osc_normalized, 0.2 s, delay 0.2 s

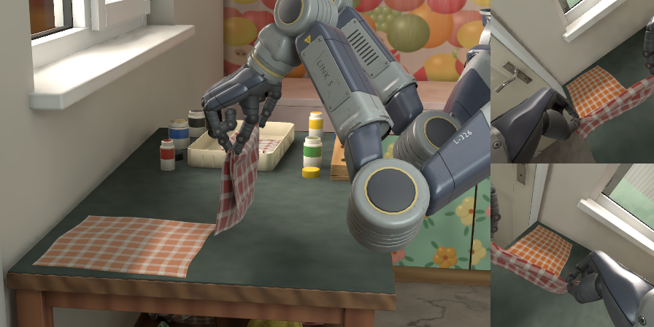R 526 -87 979, 1 13 -99, 100 -9 0, 0, tips 12 42 123, 19 52 124, 6 45 63, -10 43 56, -22 41 51. L 543 109 980, -1 -13 -99, -100 9 0, 0, tips 17 -40 123, 20 -52 124, 6 -45 63, -10 -43 56, -22 -42 51. Base. Camera 370 1291 1278, 12 -96 -26, -99 -13 0

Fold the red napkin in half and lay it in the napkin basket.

[-0.001, -0.007, 0.004, 0.000, 0.000, 0.000, 1.00, 0.000, 0.000, 0.000, 0.000, 0.000, 0.000, 0.000, 0.000, 0.000, 0.000, 0.000, 0.000, 0.000, 0.000, 0.000, 0.000, -0.006, 0.001, 0.000, 0.000, 0.000, 1.00, 0.000, 0.000, 0.000, 0.000, 0.000, 0.000, 0.000, 0.000, 0.000, 0.000, 0.000, 0.000, 0.000, 0.000, 0.000, 0.000, -0.122, 0.000]
